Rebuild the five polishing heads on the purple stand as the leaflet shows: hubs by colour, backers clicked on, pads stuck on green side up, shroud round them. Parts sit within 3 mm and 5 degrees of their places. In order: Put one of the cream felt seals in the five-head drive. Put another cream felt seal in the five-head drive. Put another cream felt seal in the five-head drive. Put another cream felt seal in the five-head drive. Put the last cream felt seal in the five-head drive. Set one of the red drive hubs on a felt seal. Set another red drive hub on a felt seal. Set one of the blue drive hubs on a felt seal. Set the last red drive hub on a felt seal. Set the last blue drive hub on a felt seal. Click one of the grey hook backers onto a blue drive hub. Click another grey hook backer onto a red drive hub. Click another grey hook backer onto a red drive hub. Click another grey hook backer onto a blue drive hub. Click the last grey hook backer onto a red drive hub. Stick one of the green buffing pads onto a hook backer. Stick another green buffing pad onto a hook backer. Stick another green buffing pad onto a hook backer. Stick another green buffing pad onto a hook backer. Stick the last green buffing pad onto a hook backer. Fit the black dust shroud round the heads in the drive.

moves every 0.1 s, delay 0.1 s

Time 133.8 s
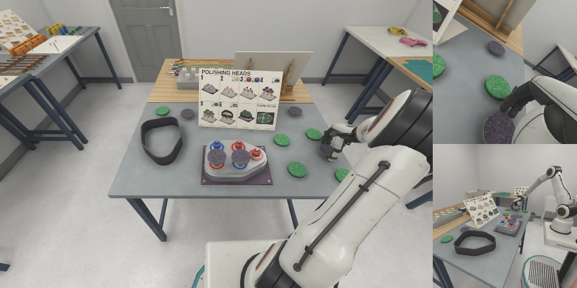C548 R640672394500600500522500598086t521513677i534620678m509619678r486557594l470556584e578549300

Rt500504500i500496500m500495500
Ri500495500m500495500
Rt500504500i500496500m500495500
Rt500504500i500495500m500495500
Rt500499500i500495500m500499500
Ri500499500
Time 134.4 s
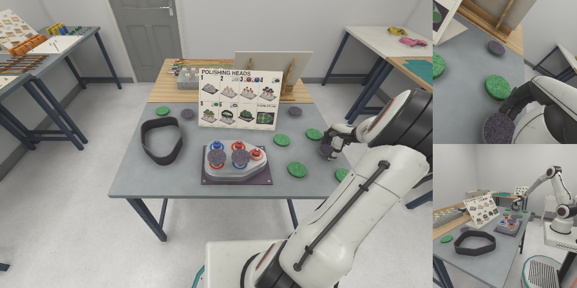C548 R640672394500600500522500598074t522518677i534613678m509612678r486557594l470556584e578549300

Rt501516498i499493499m500493498r500500498l500500499
R499497499t502534494i498486497m499485496r500500496l501500496
R498487498t503546490i498479496m499479494r500500496
R493476498t503543490r500500496l501501496
R479470495t503545490i498476496m500477494r500500496l501501496
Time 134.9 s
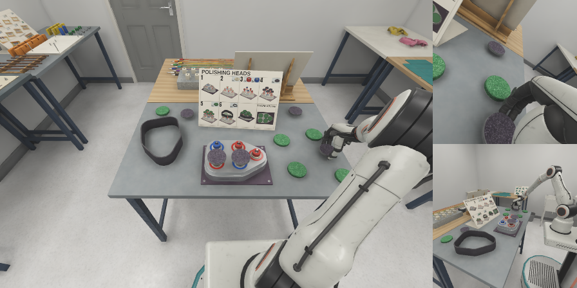C548 R639670394500600500522500598069t522520676i534611678m508611677r486557590l470556581e577548299

R464470493500501500500r500500496
R455475491r500501496l500501497
R451480490499501500500r499501496l500501497
R450482490499501500500
R450482490500501501500i498478496r499501497l500501497
